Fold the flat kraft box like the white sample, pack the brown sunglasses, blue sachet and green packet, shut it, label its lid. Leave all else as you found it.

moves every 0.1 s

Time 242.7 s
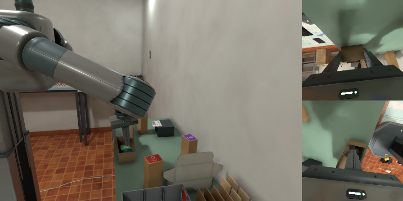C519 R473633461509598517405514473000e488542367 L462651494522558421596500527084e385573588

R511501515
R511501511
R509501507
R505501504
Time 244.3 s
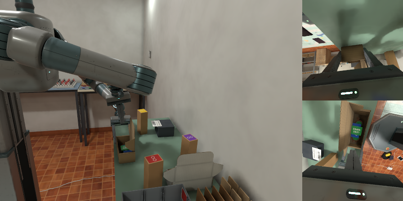C519 R461619498512599510405514473000e490538411 L462651494522558421596500527084e385573588

R525510533501500500500
R533516519
R533522510
R521530504e489513519
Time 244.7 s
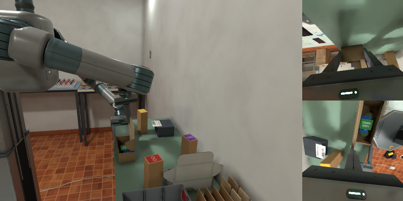C519 R470623508511599510405513473000e488540416 L462651494522558421596500527084e385573588

R508536501e487518520
R492529498e487516521
R483516497
R480504495
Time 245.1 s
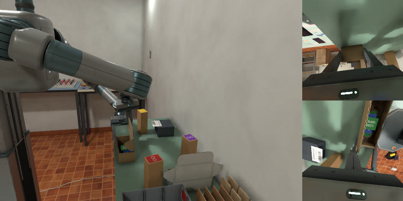C519 R471633508511599510405514473000e486544417 L462651494522557421596500527084e385573588

R479502492
R481501488
R482500484
R487500479
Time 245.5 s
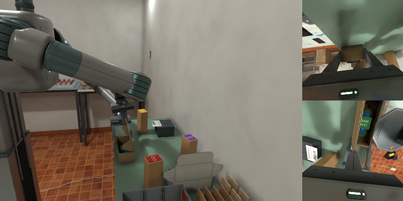C519 R464633505512599511405514473000e485546416 L462651494522558421596500527084e385573588

R491500476
R495501476 L499500498500500500500
R497501478
R501501479 L499500498
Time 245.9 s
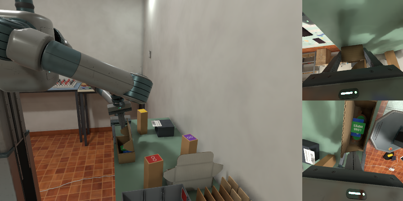C519 R462633498512599511405514473000e487547410 L462651494522558421596500527084e385573588

R506501479
R511501481
R515501483
R517501487
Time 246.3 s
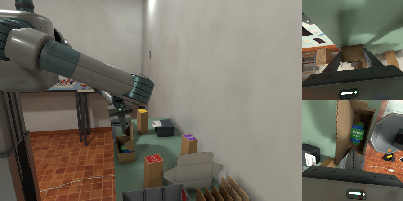C519 R464633492511599511405514473000e488546404 L462651494522557421596500527084e385573588

R518501490
R516501494
R513500496
R508501497
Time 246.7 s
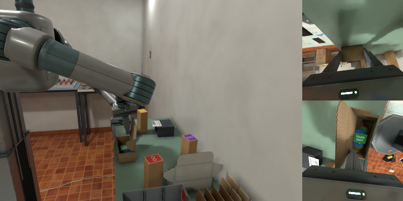C519 R470633490511599511405514473000e489545400 L462651494522557421596500527084e385573588

R503500496
R488496487501500500500e500498509 L498501498
R475489477502500500500e501498500
R471478472505500502500e503494490
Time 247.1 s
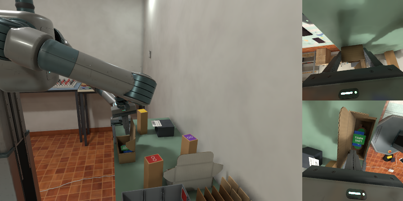C519 R467631487511599512405514473000e490544397 L462651494522557421596500527084e385573588

R477468472506499504513
R490459476507499506500
R501454480508499507512
R512454482512499509500
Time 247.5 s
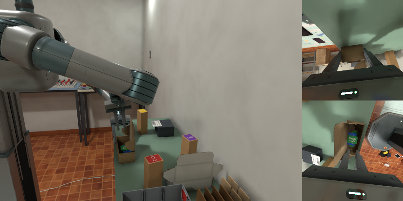C519 R462618479506598520404511473023e492538384 L462651494522557421596500527084e385573588

R520459483515498511508
R528469484520498513500
R534479486523499514505
R534487488522499512500
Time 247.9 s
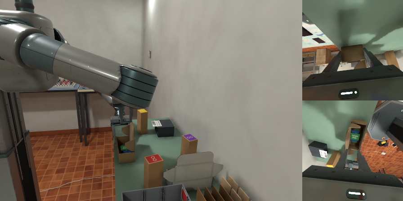C519 R470606474492591540404503473036e488533358 L462651494522557421596500527084e385573588

R528492491518500509500
R517496495512500505500
hold
hold
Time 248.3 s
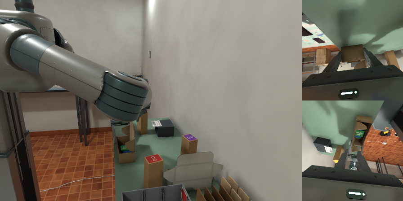C519 R478603472484582555404500473036e483535346 L462651494522557421596500527084e385573588

hold
hold
R498504506500500500495
R496508514500500500491e513504536
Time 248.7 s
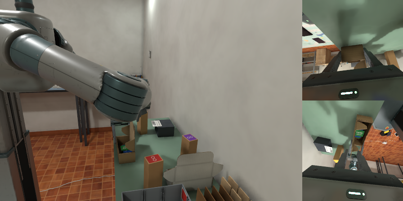C519 R478604472485582555404500473034e483535346 L462651494522557421596500527084e385573588

R495516515
R497522509
R498523502
R499519499500500500473
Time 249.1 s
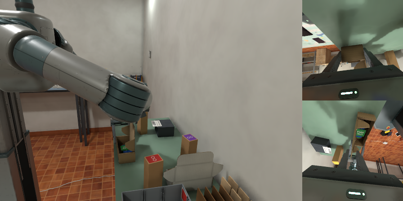C519 R477610476484582555404500473027e484539351 L462651494522557421596500527084e385573588

R499512498
hold
hold
R499507498500500498500
